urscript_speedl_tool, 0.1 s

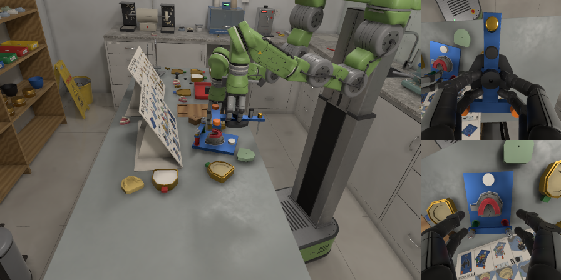R 55 567 1078, 0 100 0, -23 0 -97, 91, tips 19 -54 147, 18 53 147, -18 53 147, -18 -53 147. L 100 428 829, 0 100 0, 2 0 -100, 25, tips 18 20 145, 18 -21 145, -18 -21 145, -18 20 145. Base. Camera 710, 3 54 84, 100 -5 0

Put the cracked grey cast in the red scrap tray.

speedl(in_tool([-0.012, -0.010, 0.045, 0.00, 0.00, 0.00]), a=5) # right
rq_move(70) # right
set_thumb([0.000, 0.000, 0.000]) # right
set_index([0.000, 0.000, 0.000]) # right
set_middle([0.000, 0.000, 0.000]) # right
set_ring([0.000, 0.000, 0.000]) # right
speedl(in_tool([-0.003, -0.003, 0.000, 0.00, 0.00, 0.00]), a=5) # left
rq_move(233) # left
set_thumb([0.000, 0.000, 0.000]) # left
set_index([0.000, 0.000, 0.000]) # left
set_middle([0.000, 0.000, 0.000]) # left
set_ring([0.000, 0.000, 0.000]) # left
set_base([0.000, 0.000, 0.00])
